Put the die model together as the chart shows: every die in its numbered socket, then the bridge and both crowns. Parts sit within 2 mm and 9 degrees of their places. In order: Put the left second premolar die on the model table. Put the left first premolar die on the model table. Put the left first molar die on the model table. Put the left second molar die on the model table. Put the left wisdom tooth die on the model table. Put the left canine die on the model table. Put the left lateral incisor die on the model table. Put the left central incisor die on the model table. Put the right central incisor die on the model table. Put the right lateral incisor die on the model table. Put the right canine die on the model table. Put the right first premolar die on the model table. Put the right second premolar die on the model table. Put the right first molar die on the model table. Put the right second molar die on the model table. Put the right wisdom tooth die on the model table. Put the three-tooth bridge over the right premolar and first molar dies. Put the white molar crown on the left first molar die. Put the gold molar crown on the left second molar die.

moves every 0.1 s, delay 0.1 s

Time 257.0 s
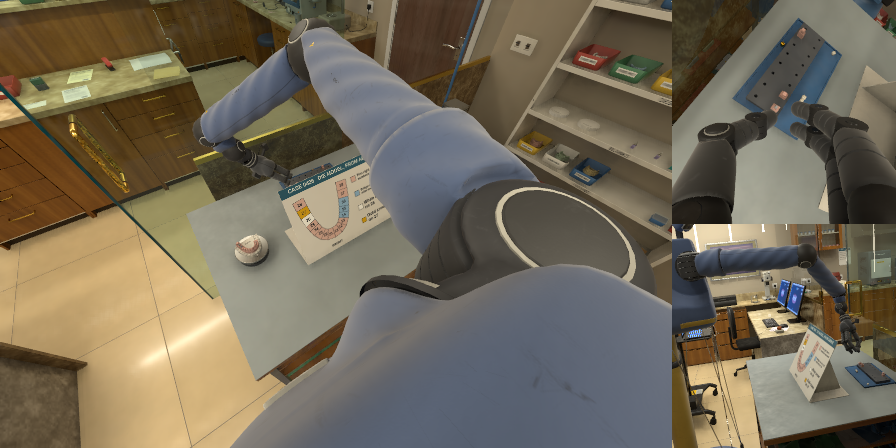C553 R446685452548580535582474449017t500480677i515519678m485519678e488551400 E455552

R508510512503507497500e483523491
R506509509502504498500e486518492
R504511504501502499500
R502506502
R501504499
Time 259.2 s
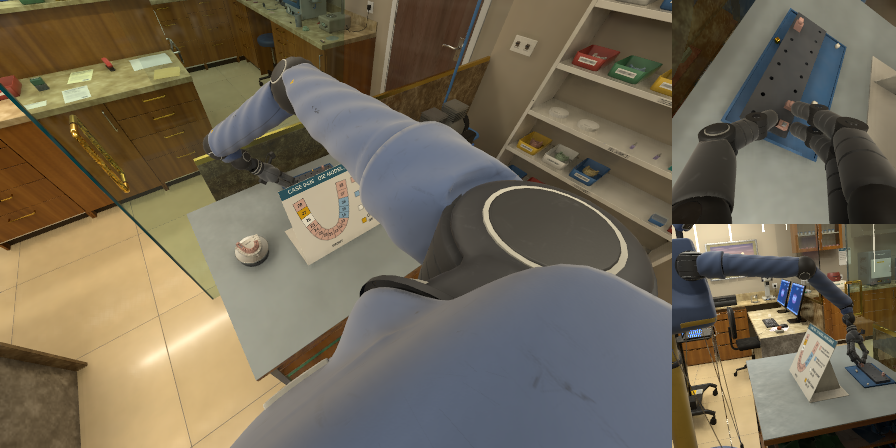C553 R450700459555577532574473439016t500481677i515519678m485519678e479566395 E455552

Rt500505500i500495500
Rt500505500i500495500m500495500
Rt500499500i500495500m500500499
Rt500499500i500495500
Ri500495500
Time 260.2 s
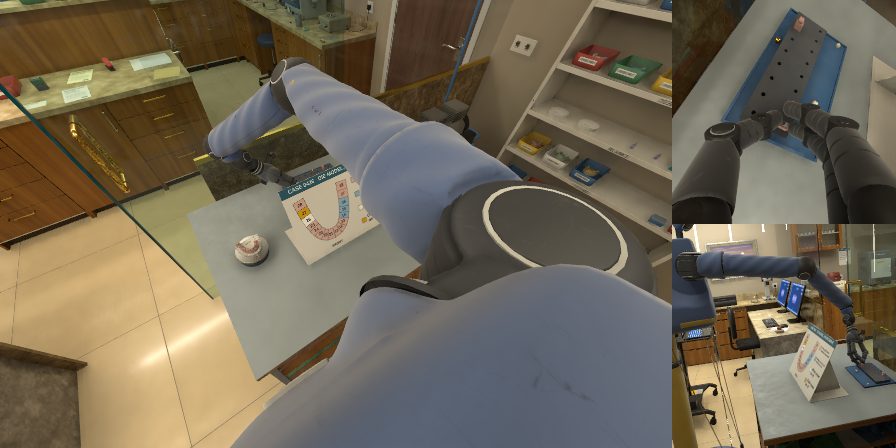C553 R450700459555577532574473439003t500486676i515508677m485517678e479566395 E455552

hold
R501497498
R501496498
R500493499
R500490499
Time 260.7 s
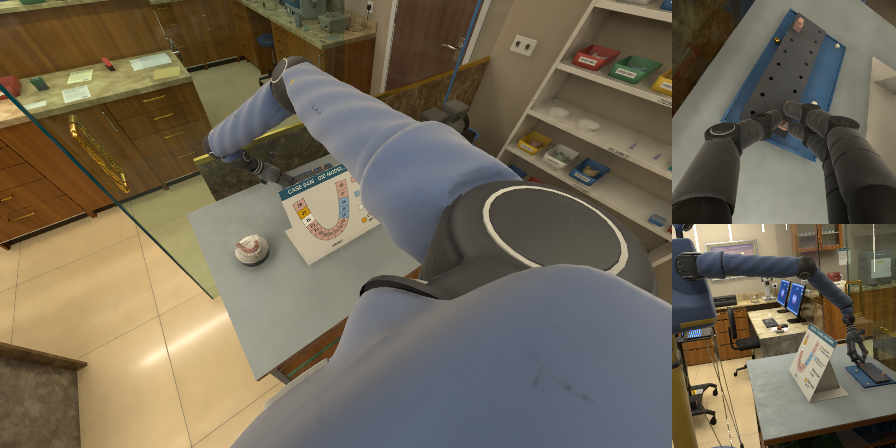C553 R450699459555577532574473439004t500486677i515509677m485516679e480565395 E455552

R500486498
R500482497
R499477495500498500500
R498474493500496500500
R495475487500492500500
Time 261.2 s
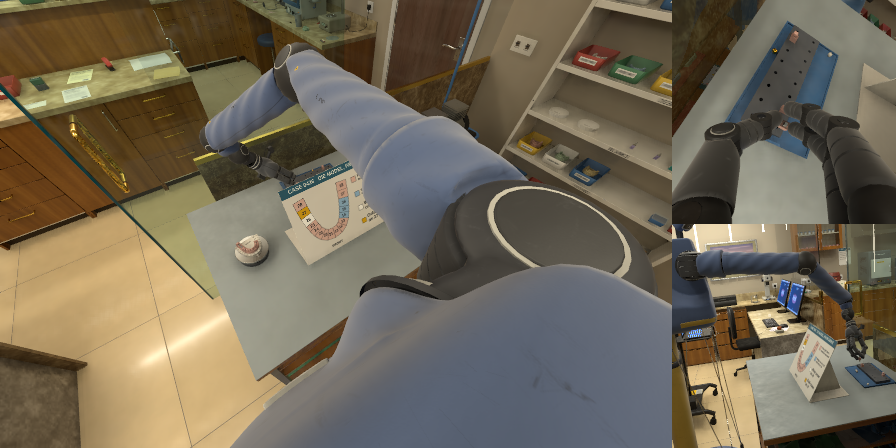C553 R449691458554577534576473440004t500486677i515509677m485516679e482560397 E455552

R492478481500489499500
R488481473500485499500
R486483469500482500500
R485487466500481500500e504480501
R485490465500481500500e499482499
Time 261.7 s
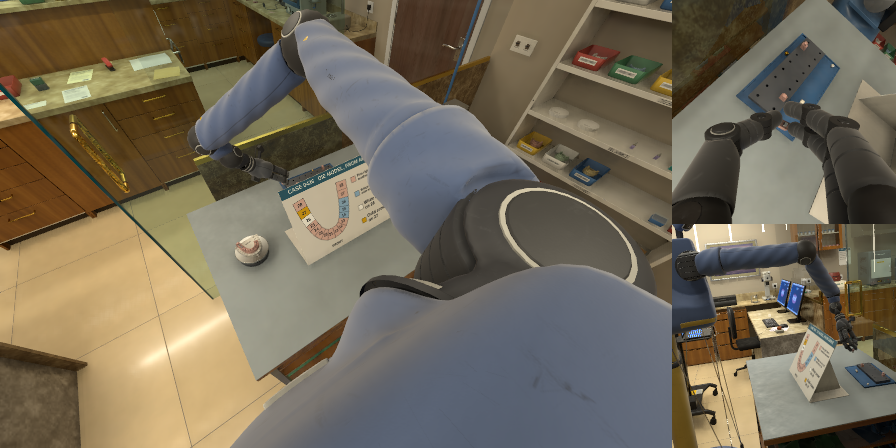C553 R444681447544577547588473461004t500486677i515509677m485516679e487547400 E455552

R483493463500480499500
R483494464500481500500
R484496464500481500500
R486496464499481500500
R487496464499481500500
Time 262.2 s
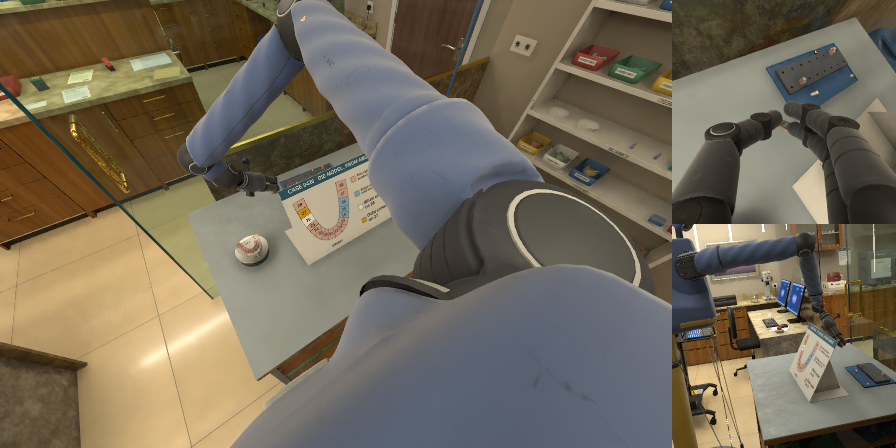C553 R434679430525576560596473495004t500486677i515509677m485516679e487538399 E455552

R487495464500480500500
R488496463500480500500
R489496462500481500500e499494499
R491496462500481500500e500492499
R492496462500481500500
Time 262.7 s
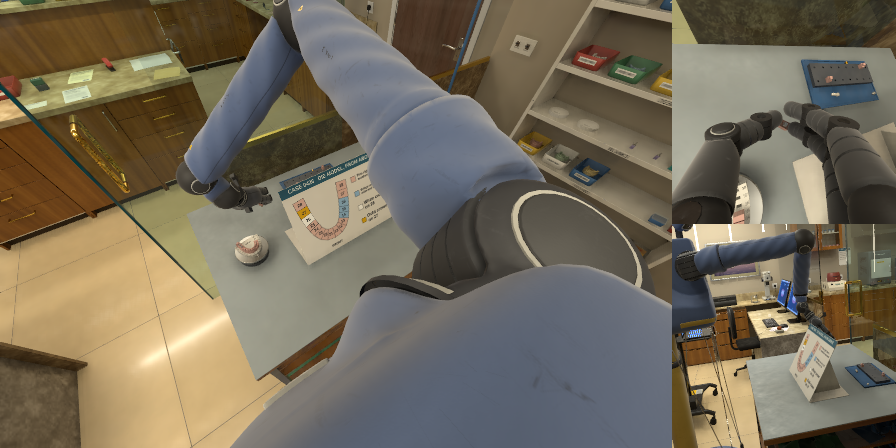C553 R427678411503576564592472528004t500486677i515509677m485516679e486534399 E455552

R495496461500480500500m500495498e512501505
R498496462500481500500t500503499e524514511
R501497465499482500500i500499500m500494498e527515512
R502499469500484500500t500504499e527517511
R501500471500485501500e529521512
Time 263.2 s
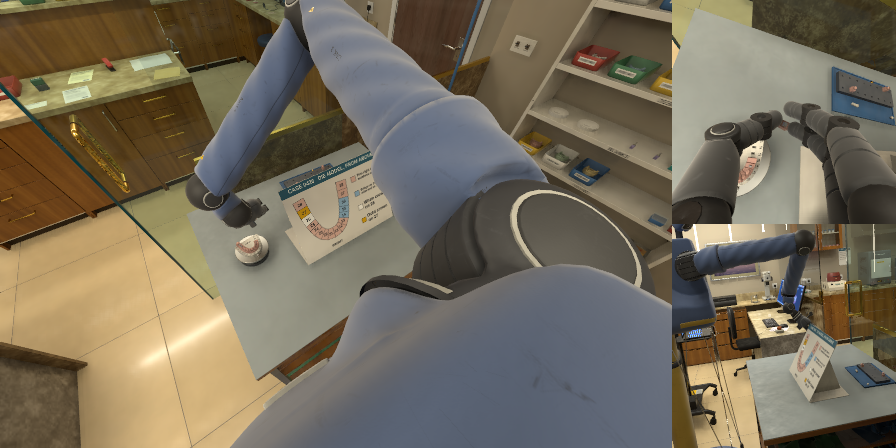C553 R425676391480577561575472560003t500486677i515508677m485516678e492536402 E455552

R502503474500488501500e526521510
R501505479500490500500t500504498m500494498e525522508
R501508481500492500500e525528508
R501509487500495500500e520524505
R501510491
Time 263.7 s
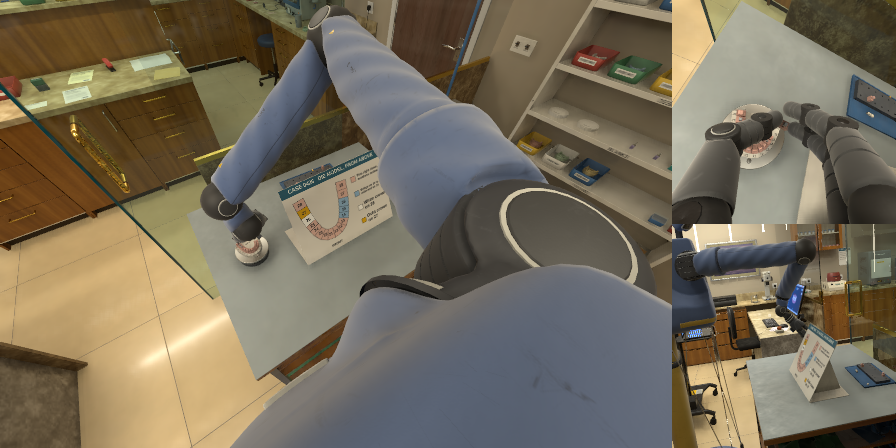C552 R425680382471577557564472571003t500487676i515508677m485516678e500546405 E455552

R500508495500499501500
R500504497
R500501498
hold
hold
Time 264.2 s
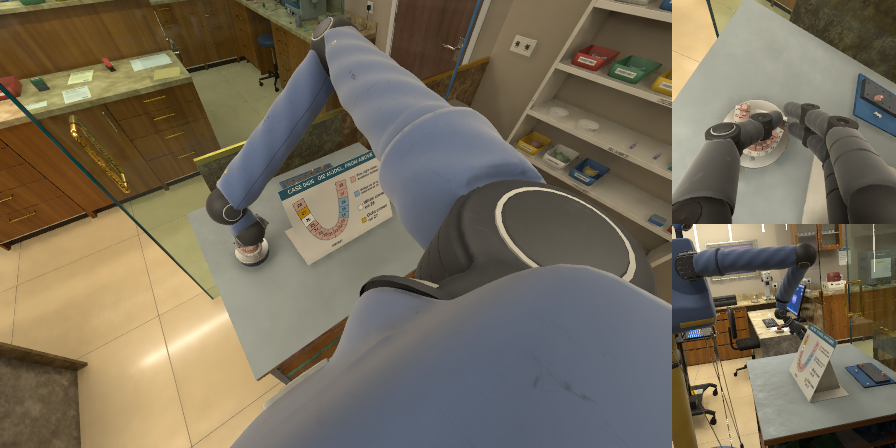C552 R425683380469577556564472572003t500487676i515508677m485516678e502551405 E455552

hold
hold
R500500498499500499500e511506503
R500502498498499499500e517511504
R500504498497499498500e522513505
R499504498496498498500e525511505
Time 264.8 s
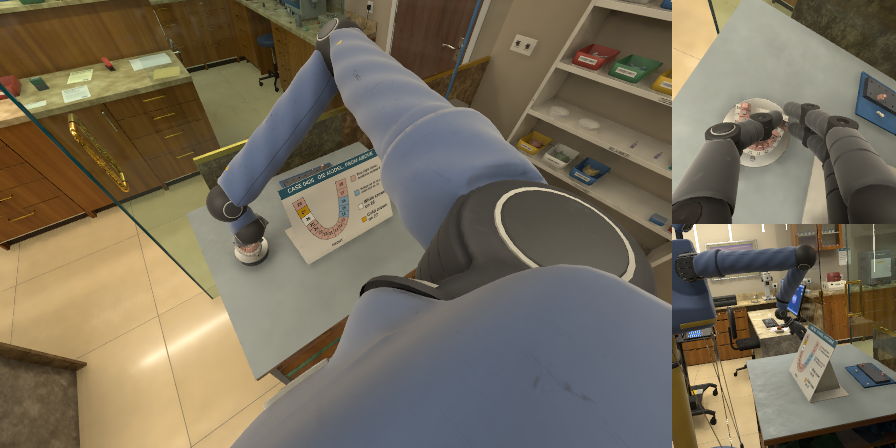C552 R425682380470578555563473573003t500487676i515508677m485516678e504550406 E455552

R498503499496498498500e522506503
R500507498497498498500
R499503498498498499500
R500504498498499499500
R500502498
